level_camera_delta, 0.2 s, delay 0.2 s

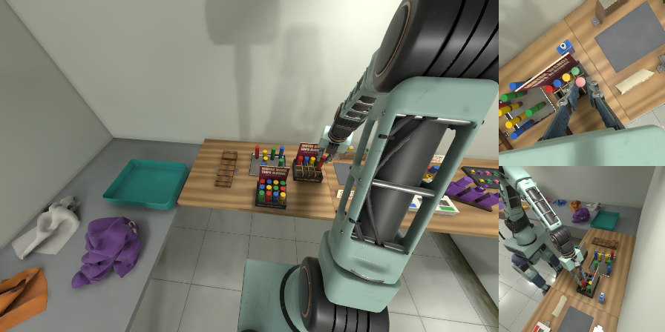R 332 540 510, 14 95 28, 90 0 -43, 21. Base. Camera 680, 0 76 65, 100 0 0

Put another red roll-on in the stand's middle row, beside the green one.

R497515503500500500494 B500500500
